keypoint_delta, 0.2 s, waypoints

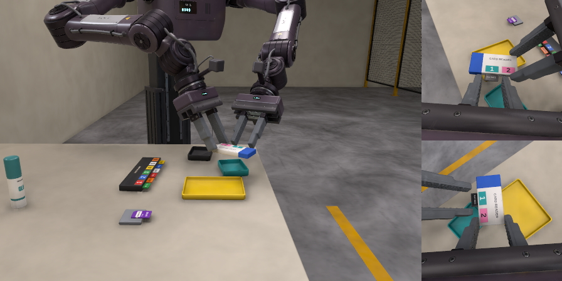R 14 209 714, 42 87 -26, -53 0 -85, 41. L 74 210 727, -39 64 -66, -85 1 52, 32. Camera 294, 0 28 96, 100 0 0

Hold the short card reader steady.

R500500500495499492506499509 L496499492499501500499501500
